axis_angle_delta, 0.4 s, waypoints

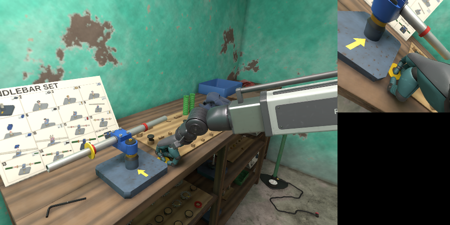R 590 306 -4, 0 0 -100, 97 25 0, 0, tips 17 36 104, 19 59 104, 6 33 76, -8 28 69, -16 31 60. Base. Camera 83 650 433, 77 -53 -36, -56 -83 2

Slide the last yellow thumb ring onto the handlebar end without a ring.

position: 0.0 0.0 1.0; thumb: 0.1 0.3 -0.2; index: 0.1 -0.4 -0.2; middle: 0.0 0.0 -0.3; ring: 0.0 0.0 -0.3; little: 0.0 0.0 -0.1
